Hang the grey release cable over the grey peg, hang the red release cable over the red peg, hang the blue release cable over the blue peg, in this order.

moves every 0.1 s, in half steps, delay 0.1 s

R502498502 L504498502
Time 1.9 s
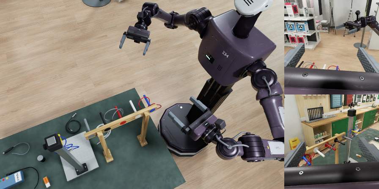C559 R497691427473507404404494527110e562732531 L544670343437507577577512562110e657699311

B500499502
B498495506
B496489513
B495483520
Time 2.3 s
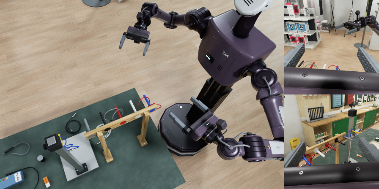C559 R497691426475507404403494525110e560732532 L546670342435507576576512564110e659699314

B494478526
B492473531
B491468537
B490463544
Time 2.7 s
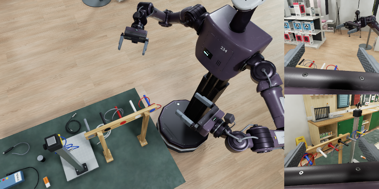C559 R496691425484507402401494516110e548732537 L552670347428507569570512571110e668699328

B489458549
R502500504 L500500504 B488454554
B487450558
B486447562
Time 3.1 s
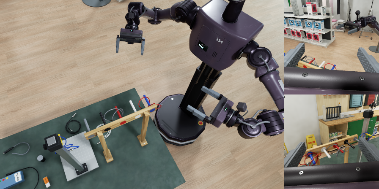C559 R494691423500507400400494499110e527732541 L562670354418507557557512581110e679700355

B485444566
B485441569
B485438573
B484436575
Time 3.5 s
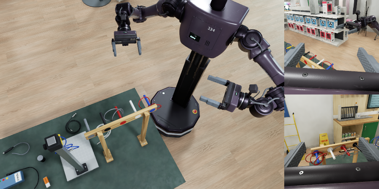C559 R492691420521507402403494479110e499732542 L573670367408507538539512591110e687700392

B484434577
B484433578
B484433578
B483432579
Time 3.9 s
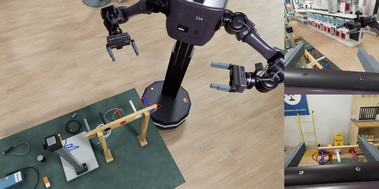C559 R490691416541507409409494459110e476732538 L580670381402507518519512597110e688700424

B484433579
B484433578
B484435576
B484436575
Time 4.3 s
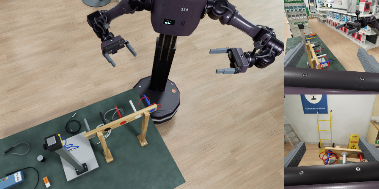C559 R490691411561507421422494438110e447732527 L585670399400507494495512599110e679700467

B485438573
B485440570
B486443566
B486447562
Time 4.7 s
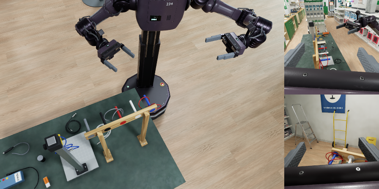C559 R490691406579507439439494421110e418732505 L586670418405507470471512595110e658700511

B487451558
B488454554
B489458549
B490463544
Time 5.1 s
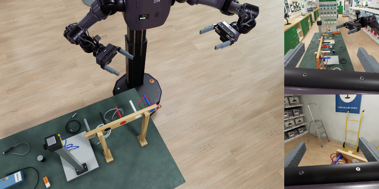C559 R491691403588507453453494412110e403732489 L583670431411507455456512589110e639700534

B491468538
B492473533
B493478527
R504498504 B495483520
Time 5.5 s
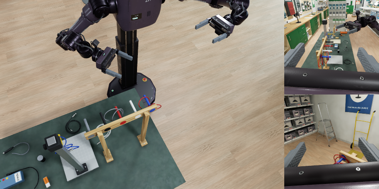C559 R492692401592507461462494408110e397732480 L581670438416507446447512584110e628700545

B497489513
B498494507
hold
hold
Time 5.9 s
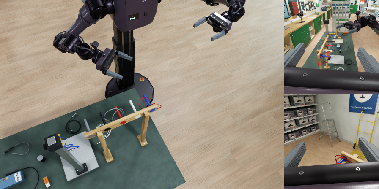C559 R492692401593507465465494407110e394732474 L580670440418507444445512582110e622699550

hold
hold
hold
hold
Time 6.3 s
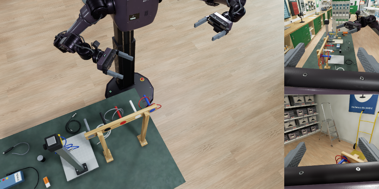C559 R493691401593507465465494407110e394732474 L581670440418507444445512582110e622699550

hold
hold
hold
R494512500504506496460
R490528497509512491500
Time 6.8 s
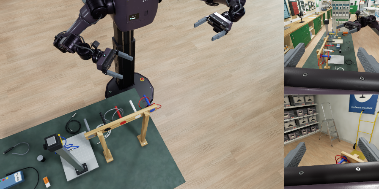C559 R493691401593507465465494407110e394732475 L581670440418507444445512582110e622699550

R484544495513518483500
R481554492518522479500
R481560492518524479500
R481562490518524479500
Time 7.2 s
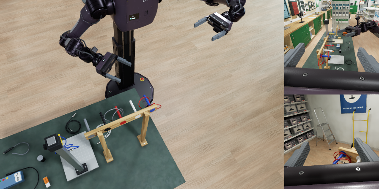C559 R489702399587500451452510413079e402743492 L581670440418507444445512582110e622699550

R479562490520524480500
R479562490520524480500
R479562490520524480500
R479562488520524480500
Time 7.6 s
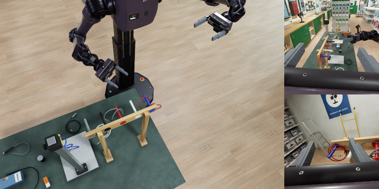C559 R486714396578496438441528424070e409748505 L581670440418507444445512582110e622699550

R479562488518524479500
R479562488518524479500
R483554483520524480500e563514535
R490544475520524480500
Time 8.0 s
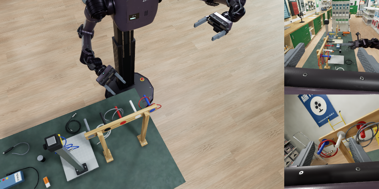C559 R481730393563495422434550444070e424751519 L581670440418507444445512582110e622699550

R499532464520524480500
R505524458518524479500
R507512462515520483500
R506504472511514489500
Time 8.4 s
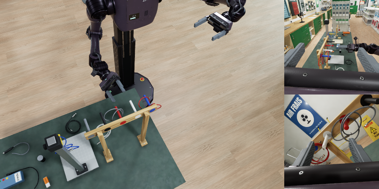C559 R482737385548498412435567464070e437755518 L581670440418507444445512582110e622699550

R501500486
R498498498502502498500
R496498502
hold
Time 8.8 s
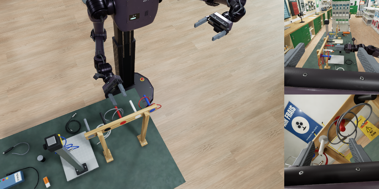C559 R483737382544500410436571469070e440756517 L581670440418507444445512582110e622699550

hold
hold
R496500502
R494500502
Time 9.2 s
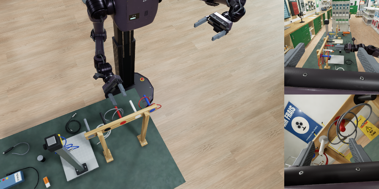C559 R483737382544500410436571469070e440756517 L581670440418507444445512582110e622699550

hold
hold
hold
R506498480
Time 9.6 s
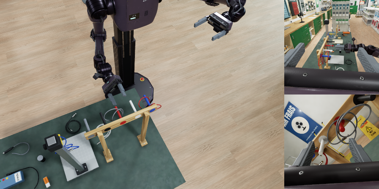C559 R482737382544500410436571469070e439756517 L581670441418507444445512582110e622699550

R513496459
R520496445
R523498442e525512436
R525498442e529510436
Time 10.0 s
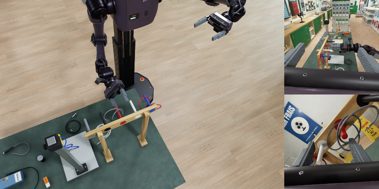C559 R486737372544500410436571469070e441758508 L581670440418507444445512582110e622699550

R524498446
R517498459
R510498475
R505498482
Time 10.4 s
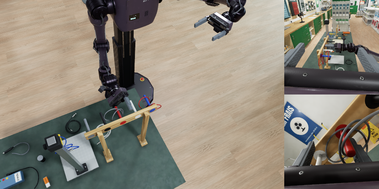C559 R492737361544500410436571469070e446759495 L581670440418507444445512582110e622700550

R505498486
R503500492
hold
hold
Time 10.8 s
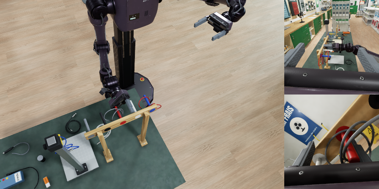C559 R493737359544500410436571469070e447759493 L581670441418507444445512582110e622700550

R496498502498500500460
R496498502498500500460
R496500500500500498460
hold
R498498502500500500500
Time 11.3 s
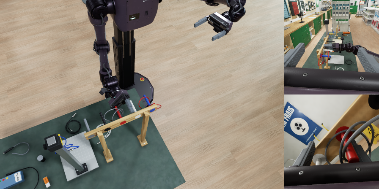C559 R493737359544500410437571469054e447759493 L581670441418507444445512582110e622700550

R498498502500500500460
R498500502500500500460
hold
hold
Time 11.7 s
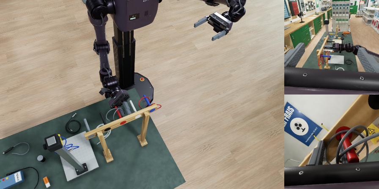C559 R493737359544500410436571469030e447759493 L581670440418507444445512582110e622700550

hold
hold
hold
hold
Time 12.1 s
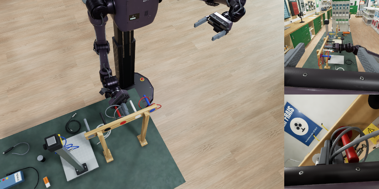C559 R493737359544500410436571469004e447759493 L581670440418507444445512582110e622700550

hold
hold
R485488513
R472480528502500496500
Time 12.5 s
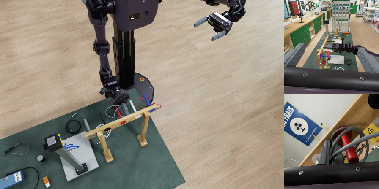C559 R492736360543500410436571469004e446759494 L581670440418507444445512582110e622700550

R464484543507500487500e497500536
R462488553510500475500
R461490559513500469500
R459492561515500467500
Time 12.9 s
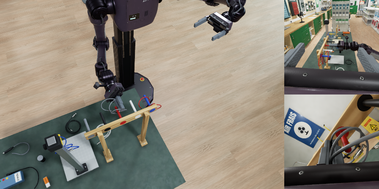C559 R484733370543500410448582475004e445759504 L581670441418507444445512582110e622700550

R457494561515500467500
R457492557515500467500e500488554
R454494548515500467500e500488544
R449496536515500467500e494490530
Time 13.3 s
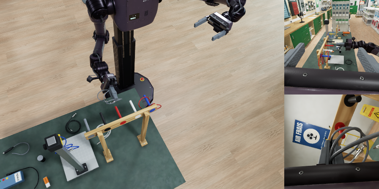C559 R475732383543500410471595486004e444756517 L581670441418507444445512582110e622700550

R444498520515500467500e485496513
R441500505517500467500e480500494
R437502489517498467500e476504478
R436504477515500467500e473506466
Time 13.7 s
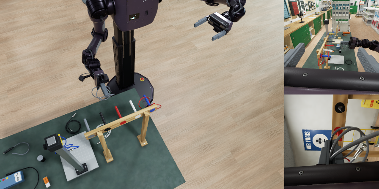C559 R463732384544500410495600498004e440756518 L581670441418507444445512582110e622699550

R434504473515500467500e471506462
R432504472515500469500
R432504472517500469500
R432504470517500467500
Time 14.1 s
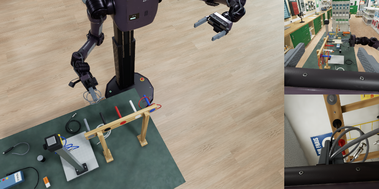C559 R450733378544500410516598508004e435756512 L581670440418507444445512582110e622699550

R434504471515500467500
R434504471515502467500
R438504469517502467500
R448502468517500469500
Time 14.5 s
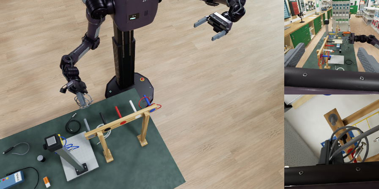C559 R435734370543500410543588520004e427756501 L581670440418507444445512582110e622699550

R465500461515500469500
R481502456515500469500e500500446
R499502462512500475500
R506498470509500483500
